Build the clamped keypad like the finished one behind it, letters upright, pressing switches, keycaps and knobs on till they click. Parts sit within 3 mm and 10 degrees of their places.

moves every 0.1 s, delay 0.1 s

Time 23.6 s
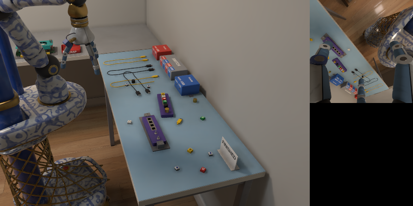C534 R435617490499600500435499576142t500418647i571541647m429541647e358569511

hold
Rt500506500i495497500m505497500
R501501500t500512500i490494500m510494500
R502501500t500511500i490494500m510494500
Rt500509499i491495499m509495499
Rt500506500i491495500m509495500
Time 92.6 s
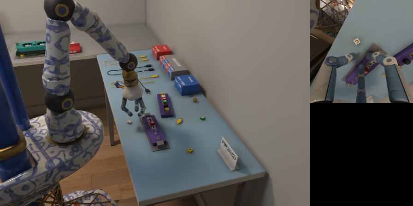C534 R476685506505600501591495541029t500478647i520511646m480511646e423562481

R485513507498497505500
R494511503499499503500
R498506501
R500502500
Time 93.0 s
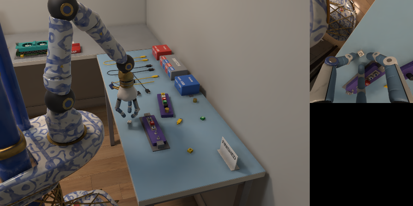C534 R472689508500600500590500543029t500477647i520511646m480511646e425563485

hold
hold
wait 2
R501506499
R501512498500501500500
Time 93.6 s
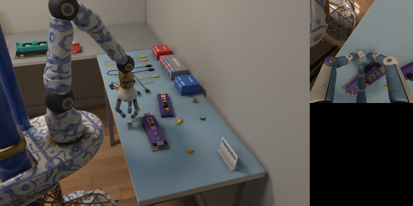C534 R472689508500600500590500543029t500477647i520511646m480511646e426563485

R501516498
R501516498
R501514499
R500511500
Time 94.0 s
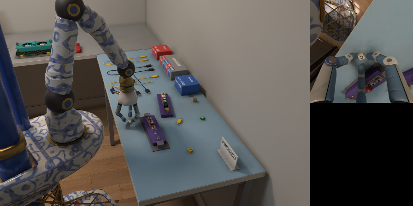C534 R472695507500600500591500542029t500477647i520511646m480511646e430565489

R500508500
R500505500
hold
hold
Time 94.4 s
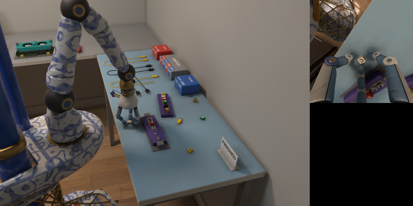C534 R472698507500600500591500542029t500478646i520512646m480511646e433566492

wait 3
R500500500t500504500i496498500m504498500
R500499500
Rt500505500i496498500m504498500
Rt500505500i496498500m504498500
Rt500505500i496498500m504498500
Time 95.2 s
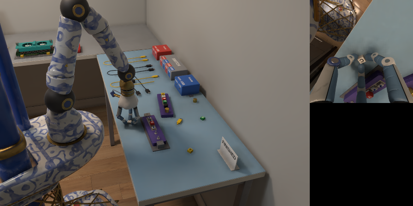C534 R472698507500600500591500542021t500482647i516510646m484509647e433566492

Rt500499500i496497500m499500500
Rt500502499i499499499m502498499
Rt500506497i496497497m506496496
Rt500506498i497498498m507496497
R500499500m505497498
